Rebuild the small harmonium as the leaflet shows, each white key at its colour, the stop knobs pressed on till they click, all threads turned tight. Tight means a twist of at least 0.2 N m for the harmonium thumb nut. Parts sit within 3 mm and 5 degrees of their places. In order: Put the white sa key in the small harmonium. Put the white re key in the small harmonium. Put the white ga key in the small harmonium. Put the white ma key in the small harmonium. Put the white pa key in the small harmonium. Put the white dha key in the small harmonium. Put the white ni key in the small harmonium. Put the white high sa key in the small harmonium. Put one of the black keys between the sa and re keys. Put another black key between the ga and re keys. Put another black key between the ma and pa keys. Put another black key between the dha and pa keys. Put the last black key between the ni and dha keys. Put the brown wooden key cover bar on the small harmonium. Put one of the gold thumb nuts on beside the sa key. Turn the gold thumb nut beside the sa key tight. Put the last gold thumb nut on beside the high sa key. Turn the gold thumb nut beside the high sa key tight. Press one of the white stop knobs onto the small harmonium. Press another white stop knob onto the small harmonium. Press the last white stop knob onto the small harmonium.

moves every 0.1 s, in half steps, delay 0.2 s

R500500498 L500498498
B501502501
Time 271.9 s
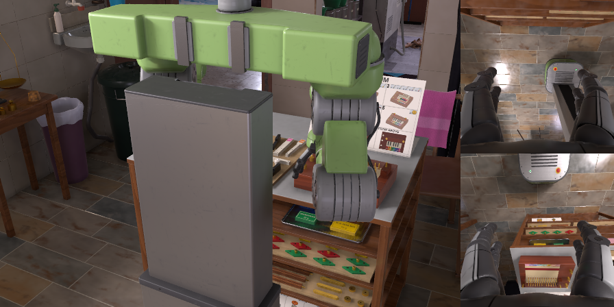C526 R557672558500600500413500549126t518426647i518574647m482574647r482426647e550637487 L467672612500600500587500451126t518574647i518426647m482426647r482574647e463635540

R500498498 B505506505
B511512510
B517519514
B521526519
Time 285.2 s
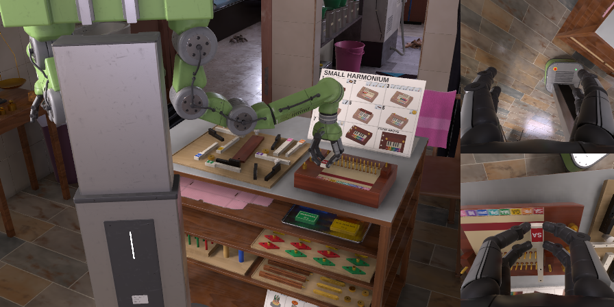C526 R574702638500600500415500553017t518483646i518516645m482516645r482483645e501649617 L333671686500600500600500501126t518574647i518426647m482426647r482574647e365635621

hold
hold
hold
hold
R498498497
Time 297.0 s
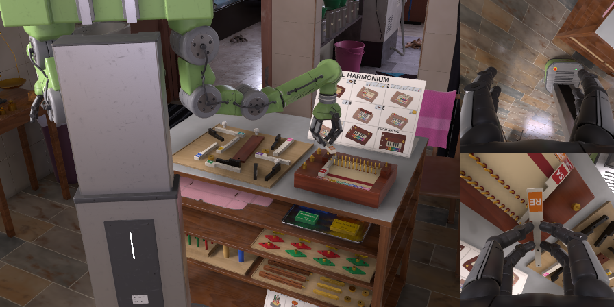C526 R579694660500600500401500487007t518488645i518511645m482512645r482489645e509641627 L333671686500600500600500501126t518574647i518426647m482426647r482574647e365635621

R518518445499572498500
R513526462500548500500
R507530478500526500500
R501528490
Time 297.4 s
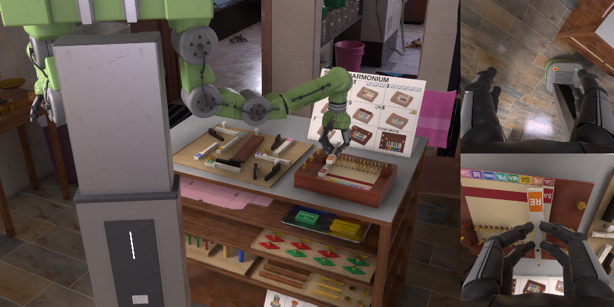C526 R584697647500600500411500546007t518488645i518511645m482512645r482489645e511644622 L333671686500600500600500501126t518574647i518426647m482426647r482574647e365635621

R498518497499502498500
R499508498
hold
hold
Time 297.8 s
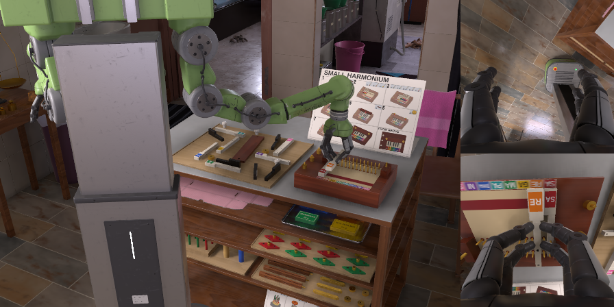C526 R584703645500600500415500553007t518488645i518511645m482512645r482489645e511646621 L333671686500600500600500501126t518574647i518426647m482426647r482574647e365635621

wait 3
R496500498500502500500
R496502498
R498508497500502500500
R499512498
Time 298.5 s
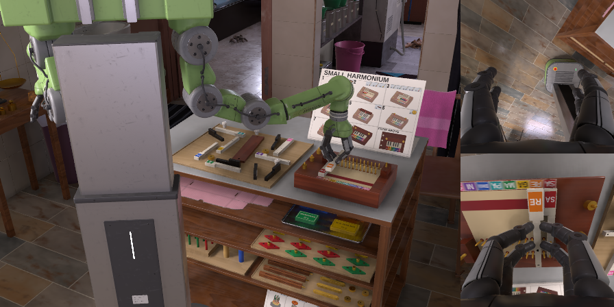C526 R584703645500600500415500553007t518488645i518511645m482512645r482489645e511647621 L333671686500600500600500501126t518574647i518426647m482426647r482574647e365635621

R499514498
R499514498
R498510497
R498504497
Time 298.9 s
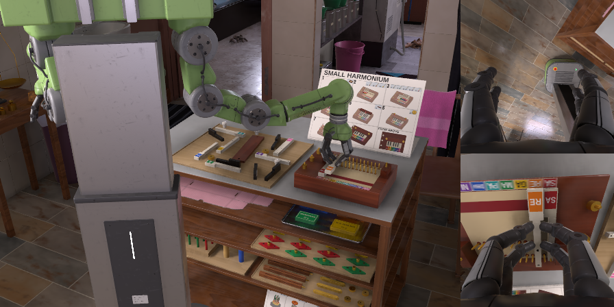C526 R584706645500600500416500554007t518488645i518511645m482512645r482489645e511647621 L333671686500600500600500501126t518574647i518426647m482426647r482574647e365635621

hold
R499500498
hold
hold
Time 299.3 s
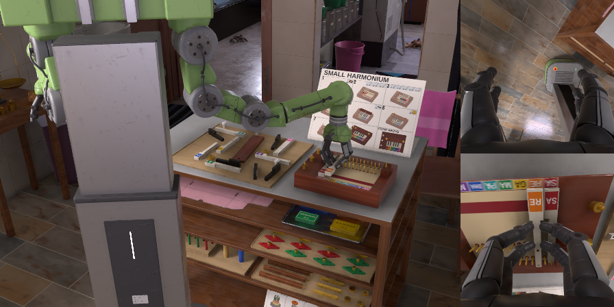C526 R584707645500600500416500554007t518488645i518511645m482512645r482489645e511648621 L333671686500600500600500501126t518574647i518426647m482426647r482574647e365635621

Rt500507497i500489496m500487495r500513495
Rt500502499i500496499m500495499r500504499
R499496498t500499500i500501500m500501500r500499500
Rt500499500i500501500r500499500
Rt500498500i500502500m500502500r500498500
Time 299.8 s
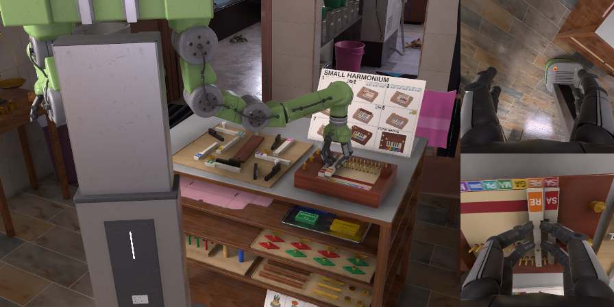C526 R584707645500600500416500554008t518488645i518512645m482512646r482488646e511648621 L333671686500600500600500501126t518574647i518426647m482426647r482574647e365635621

Rt500498500i500502500m500502500
Rt500497500i500503500m500503500r500497500
Ri500503500m500503500r500496500
Rt500497500i500504500m500504500r500495500
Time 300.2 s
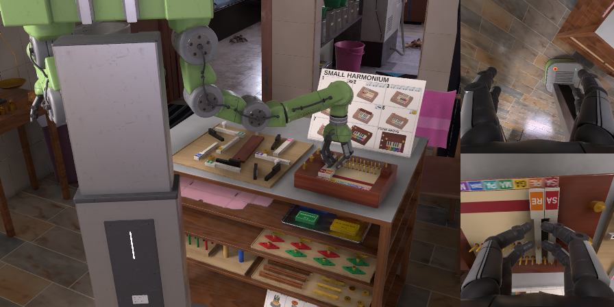C526 R584707645500600500416500554013t518485645i518514645m482515646r482486646e511648621 L333671686500600500600500501126t518574647i518426647m482426647r482574647e365635621

Rt500497501i500504501
Rm500503501
R498492497i500502501r500498501
R498484497
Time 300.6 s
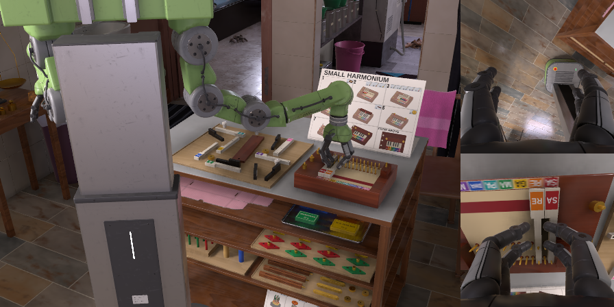C526 R584707645500600500416500554021t518481646i518518646m482519646r482481646e511648621 L333671686500600500600500501126t518574647i518426647m482426647r482574647e365635621

R499480498t500499500
R499480498
R499486498
hold
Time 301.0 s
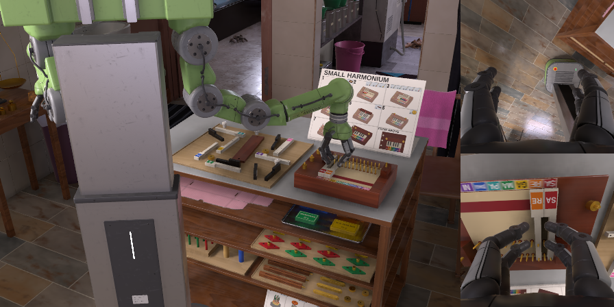C526 R584704645500600500416500554023t518480646i518519646m482520647r482480647e511647621 L333671686500600500600500501126t518574647i518426647m482426647r482574647e365635621

Ri500501500
hold
Rt500497500i500504500m500503500r500497500
R496490498t500492500i500509500m500509500r500492500
R496480501t500491500i500509500m500509500r500491500
R490474507m500507500
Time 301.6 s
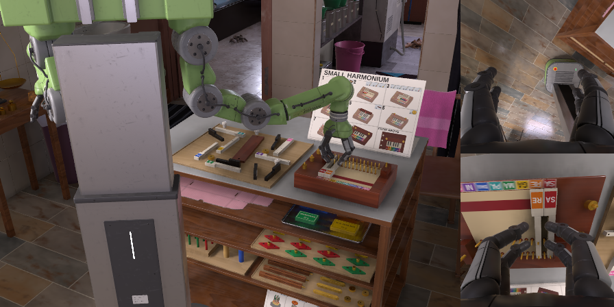C526 R584703645500600500416500554026t518479646i518521646m482521647r482479647e511647621 L333671686500600500600500501126t518574647i518426647m482426647r482574647e365635621

R478474514
R454474535
R429476556
R412486570
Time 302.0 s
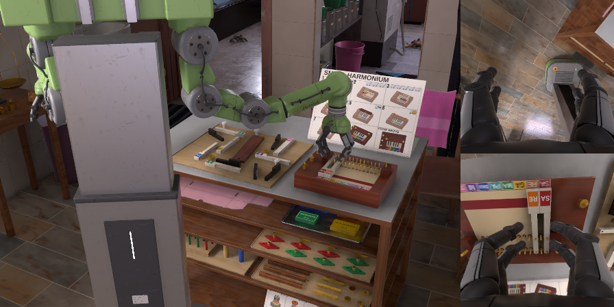C526 R583699646500600500416500554042t518471646i518529646m482529647r482471647e510646622 L333671686500600500600500501126t518574647i518426647m482426647r482574647e365635621

R403496578
R400504581
R402510580501498502500
R403516578
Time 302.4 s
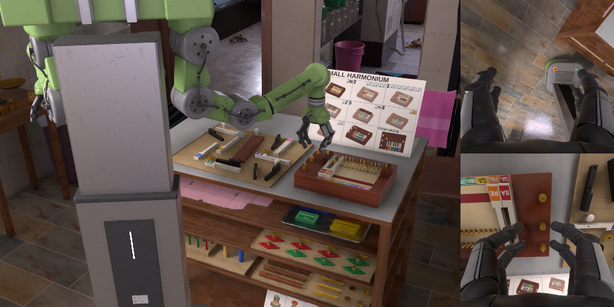C526 R565696661501600499416501554043t518470646i518530646m482530647r482470647e499648624 L333672686500600500600500501126t518574647i518426647m482426647r482574647e365635621

R402522580
R403524581
R403526581
R403528581
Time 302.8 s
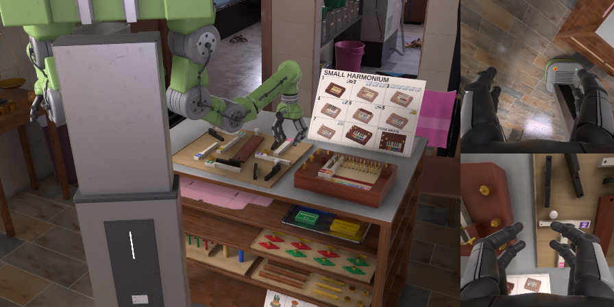C526 R545699679501600499415501553043t518470646i518530646m482530647r482470647e490652627 L333671686500600500600500501126t518574647i518426647m482426647r482574647e365635621

R402528580
R402528580
R403528581
R403526581
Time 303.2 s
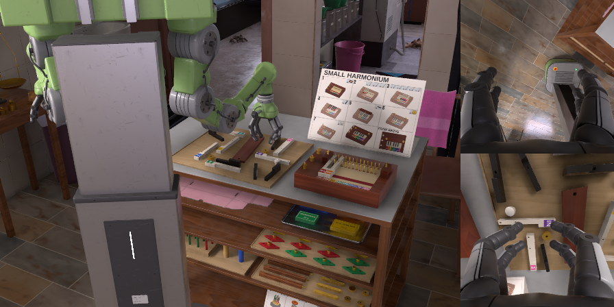C526 R524705697501600499415501553043t518470646i518530646m482530647r482470647e485655632 L333672686500600500600500501126t518574647i518426647m482426647r482574647e365635621

R403522578501498502500
R412520573e482488548
R422516564e482484545
R447510543504500502500
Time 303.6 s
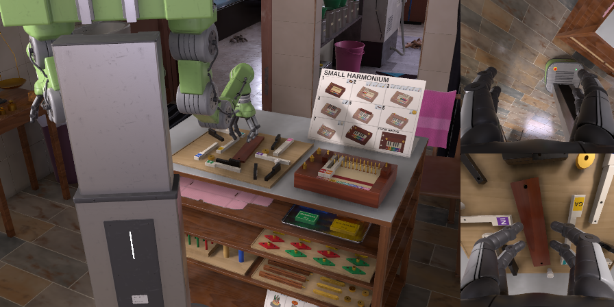C526 R504711714501600498415501552043t518470646i518530646m482530647r482470647e481655641 L333672686500600500600500501126t518574647i518426647m482426647r482574647e365635621

R471506524
R488502510
hold
hold
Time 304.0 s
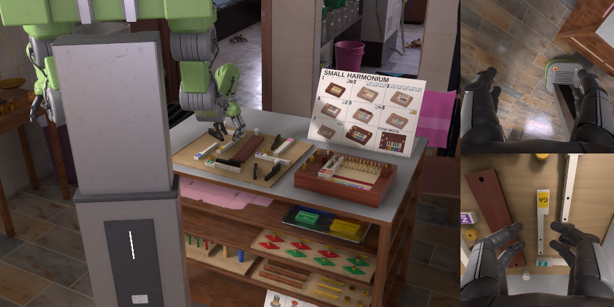C526 R492713724500600499415501552043t518470646i518530646m482530647r482470647e478653649 L333672686500600500600500501126t518574647i518426647m482426647r482574647e365635621

hold
hold
hold
hold
R502498499
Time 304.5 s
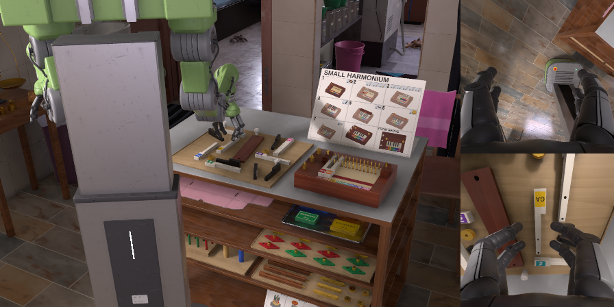C526 R492714725500600500415500552043t518470646i518530646m482530647r482470647e478653649 L333672686500600500600500501126t518574647i518426647m482426647r482574647e365635621

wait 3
R499512498t500505500i500495500m500494500r500506500
R497526499t500511500i500489500m500488500r500512500
R497538499500502500500t500512500i500489500m500488500r500513500
R499540498t500512500i500488500m500487499r500513499
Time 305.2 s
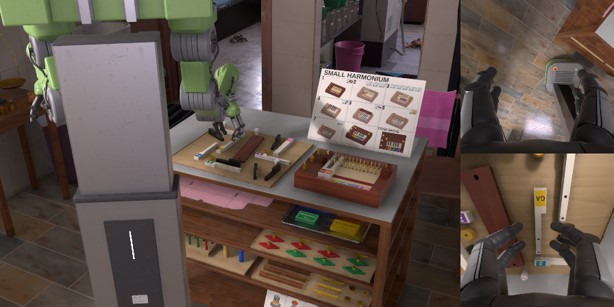C526 R492714725500600500415500552043t518470646i518530646m482530647r482470647e478653649 L333672686500600500600500501126t518574647i518426647m482426647r482574647e365635621

R499528498t500505500i500495500m500494499r500506499
R501516497502500499500t500505500i500495500m500495500r500505500
Rt500501500i500499500m500499500r500501500
Rt500505498i500492497m500492497r500508497
